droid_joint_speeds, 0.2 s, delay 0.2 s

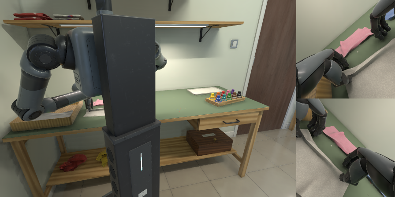R joints 45 60 -93 119 6 -70 111, 467 -153 22, 1 -1 -100, 98 -22 1, 26, tips 16 25 124, 25 68 124, 6 68 124, -15 69 121. L joints 24 29 -56 99 13 -56 41, 536 11 22, 1 -2 -100, -89 45 -1, 31, tips 17 -23 124, 26 -70 125, 6 -71 125, -15 -71 121. Torso joints 701. Base. Camera -572 245 489, 76 -54 -36, -59 -81 -2

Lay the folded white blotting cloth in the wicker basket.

[-0.02, -0.03, 0.00, -0.04, -0.02, 0.02, 0.01, 0.73, 0.000, 0.000, 0.000, 0.000, 0.000, 0.000, 0.000, 0.000, 0.000, 0.000, 0.000, 0.000, -0.01, -0.01, -0.01, -0.04, -0.01, 0.03, 0.00, 0.68, 0.000, 0.000, 0.000, 0.000, 0.000, 0.000, 0.000, 0.000, 0.000, 0.000, 0.000, 0.000, 0.000, 0.000, 0.000, 0.00]
